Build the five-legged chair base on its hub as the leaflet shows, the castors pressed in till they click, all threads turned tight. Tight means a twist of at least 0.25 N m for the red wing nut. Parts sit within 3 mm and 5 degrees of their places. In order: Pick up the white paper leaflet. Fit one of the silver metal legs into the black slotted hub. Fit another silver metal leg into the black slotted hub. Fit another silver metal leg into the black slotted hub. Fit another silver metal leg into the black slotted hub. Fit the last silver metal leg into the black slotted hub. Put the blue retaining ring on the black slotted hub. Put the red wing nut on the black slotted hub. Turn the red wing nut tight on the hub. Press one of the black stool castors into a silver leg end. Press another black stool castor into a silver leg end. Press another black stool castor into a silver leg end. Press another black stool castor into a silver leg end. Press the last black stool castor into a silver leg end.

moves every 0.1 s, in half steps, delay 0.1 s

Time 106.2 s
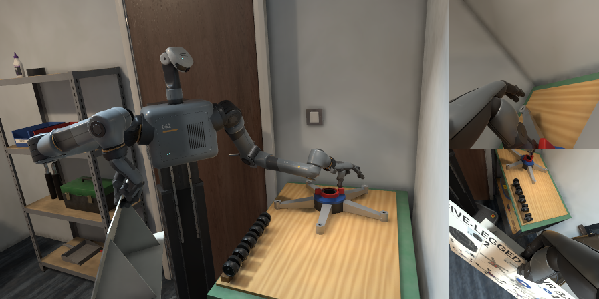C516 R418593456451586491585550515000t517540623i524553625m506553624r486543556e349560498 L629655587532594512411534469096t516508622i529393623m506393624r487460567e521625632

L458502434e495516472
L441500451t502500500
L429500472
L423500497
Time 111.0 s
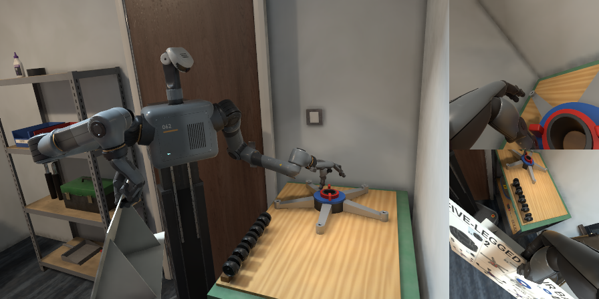C516 R418593456450586491585550515000t517540623i524553625m506553624r486543556e349560498 L606656599532594511411533469096t516517619i529393623m506393624r487460567e502620648

L471510447493500522500t501496502
L498518446488500532500
L510524454487500536500
L510524469488500534500
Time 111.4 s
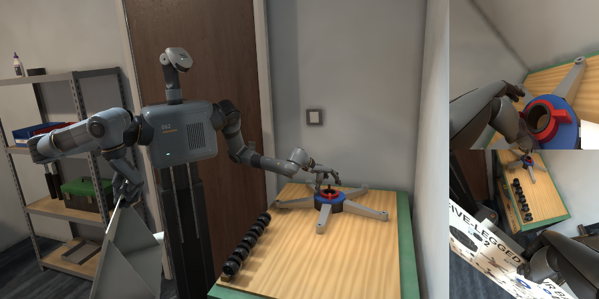C516 R418593455450586491585550515000t517540623i524553625m506553624r486543556e349560498 L603659588512599504406512467096t517513621i529393623m506393624r487460567e508625640

L505518485491500524500
L501506496496500512500
hold
hold
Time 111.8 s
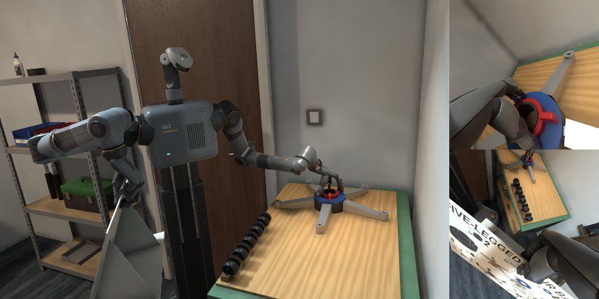C516 R418593456451586491585550515000t517540623i524553625m506553624r486543556e349560498 L603662585500600500406500467096t517513621i529393623m506393624r487460567e511626637

hold
hold
Rt507539477
hold
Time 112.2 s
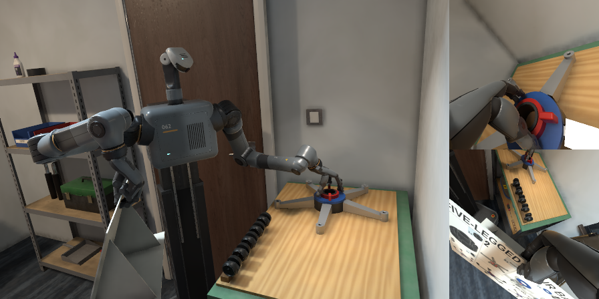C516 R418593456450586491585550515000t517540623i524553625m506553624r486543556e349560498 L603662585500600500406500467096t517513621i529393623m506393624r487460567e511626637

hold
hold
hold
hold
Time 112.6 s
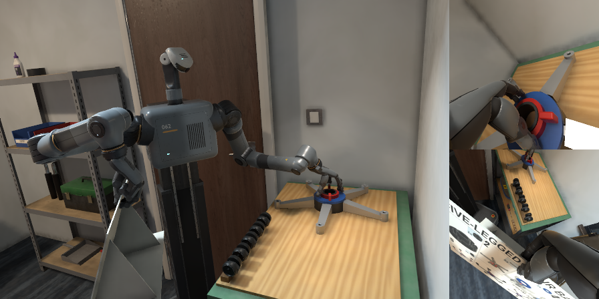C516 R418593456451586491585550515000t517540623i524553624m506553624r486543556e349560498 L603662585500600500406500467096t517513621i529393623m506393624r487460567e511626637

hold
hold
Lt500494502i499507502m500503500
Lt500489502i499513502m500508500
